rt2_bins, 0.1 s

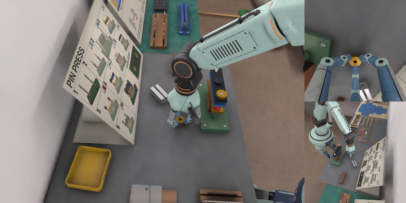R 454 -58 20, 0 0 -100, 99 16 0, 23, tips 0 -19 146, 16 10 146, -17 11 146. Base. Camera 356 408 689, 25 -58 -78, -92 -39 0

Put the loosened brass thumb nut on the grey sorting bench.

0 128 128 128 128 128 128 241 128 126 129 130 129 131 126 129 130 128 128 128
